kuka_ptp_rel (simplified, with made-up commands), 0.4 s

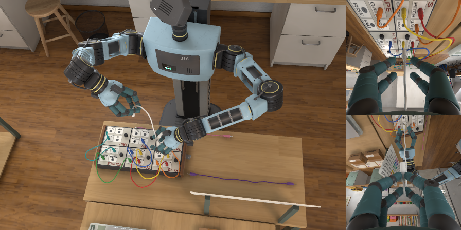R joints 127 17 -81 43 135 -101 -129, 501 -38 473, 2 64 -77, -100 5 2, 1, tips 19 -9 131, 19 8 131, -19 6 131, -19 -6 131. L joints 113 42 -106 102 -49 46 53, 490 6 192, 9 -70 -70, 99 13 0, 27, tips 19 21 131, 19 -22 131, -19 -22 131, -19 22 131. Torso joints 646. Base. Camera 962 290 1383, -45 -19 -87, -26 96 -8

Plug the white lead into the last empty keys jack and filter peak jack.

R: PTP_REL {A1 -0.02, A2 0.10, A3 0.01, A4 0.10, A5 0.01, A6 0.01, A7 0.00}
R: GRIP(0.0)
L: PTP_REL {A1 -10.44, A2 6.36, A3 5.99, A4 2.62, A5 6.17, A6 -6.68, A7 -11.88}
L: GRIP(23.1)
L: SET_thumb({thumb_x -0.5, thumb_y -0.4, thumb_z 0.0})
L: SET_index({index_x 0.0, index_y 1.0, index_z -0.1})
L: SET_middle({middle_x 0.0, middle_y 1.0, middle_z -0.2})
L: SET_ring({ring_x 0.0, ring_y -1.0, ring_z 0.0})
